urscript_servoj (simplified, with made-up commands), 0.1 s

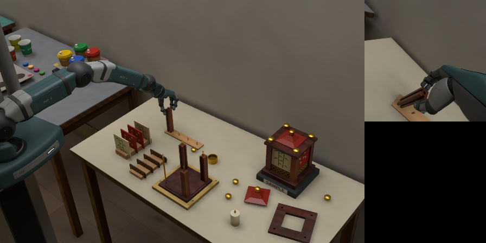R joints -78 76 51 16 -4, 207 745 135, 5 -1 -100, 15 99 0, 37, tips 15 21 125, 24 73 126, 7 73 125. Torso joints 753. Base. Camera 1317 -664 1361, -48 65 -59, 83 55 -7
servoj([-1.3590, 1.3232, 0.8825, 0.2873, -0.0757])
rq_move(157)
set_thumb([0.015, 0.021, 0.125])
set_index([0.024, 0.073, 0.126])
set_middle([0.007, 0.073, 0.125])
set_torso([0.753])
set_base([0.000, 0.000, 0.0000])

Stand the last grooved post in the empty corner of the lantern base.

servoj([-1.3593, 1.3428, 0.8668, 0.2815, -0.0753])
set_index([0.024, 0.072, 0.126])
set_middle([0.007, 0.072, 0.125])
set_base([0.000, 0.000, -0.0001])
